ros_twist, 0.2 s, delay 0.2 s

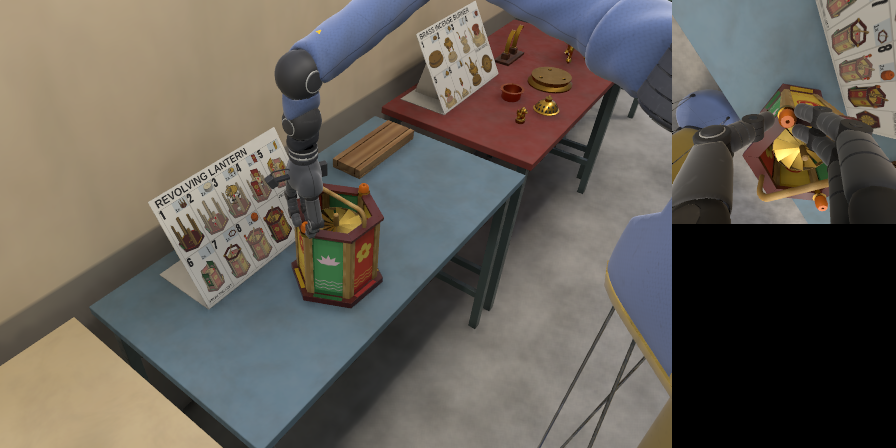R 628 -537 247, 0 -1 -100, 29 -96 0, 24, tips 0 -24 176, 15 23 178, -15 22 178. Base. Camera 665 435 1078, -8 -75 -65, -99 11 0

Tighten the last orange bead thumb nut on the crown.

twist: {linear: {x: 0.000, y: 0.000, z: 0.000}, angular: {x: 0.00, y: 0.00, z: 0.00}}
gripper: {position: 0.016}
thumb: {thumb_x: 0.000, thumb_y: 0.013, thumb_z: -0.004}
index: {index_x: 0.000, index_y: -0.022, index_z: 0.000}
middle: {middle_x: 0.000, middle_y: -0.016, middle_z: 0.001}
cmd_vel: {linear: {x: 0.000, y: 0.000}, angular: {z: 0.00}}
